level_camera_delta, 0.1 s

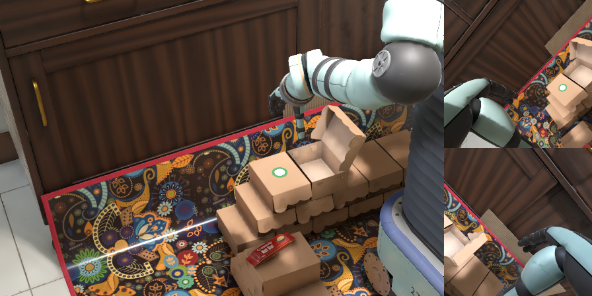R 354 872 1387, 0 100 0, -41 0 91, 81, tips 13 -10 103, 18 89 104, 3 90 105. L 90 878 1167, 0 100 0, 41 0 -91, 81, tips 13 10 103, 18 -89 104, 3 -89 105. Camera 1397, -3 62 78, 100 5 0

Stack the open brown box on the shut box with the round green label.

R501509499 L500509499500500500500
